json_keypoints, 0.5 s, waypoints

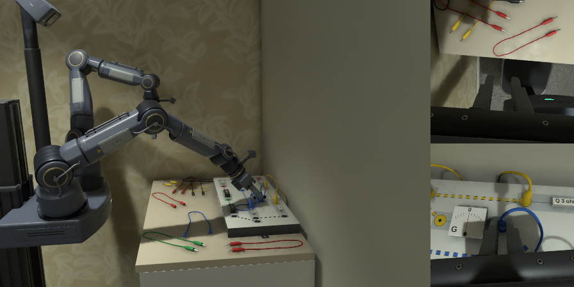R 741 5 861, 63 11 -76, 17 -98 0, 11. L 343 256 1066, 1 0 -100, 0 -100 0, 25. Base. Camera 463 -1474 1371, 8 98 -20, 100 -9 -3
{"right": {"points": [665.0, -8.5, 952.4, 738.5, 20.5, 860.7, 743.9, -10.1, 860.6]}, "left": {"points": [342.2, 256.1, 1186.3, 342.9, 233.9, 1066.2, 343.0, 278.9, 1066.3]}, "base": [0.0, 0.0, 0.000]}

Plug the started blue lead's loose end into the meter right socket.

{"right": {"points": [665.9, -8.6, 950.7, 740.2, 15.0, 858.9, 743.8, -4.7, 858.9]}, "left": {"points": [343.4, 256.0, 1186.2, 344.0, 233.8, 1066.2, 344.1, 278.8, 1066.3]}, "base": [-0.1, 0.2, 0.000]}
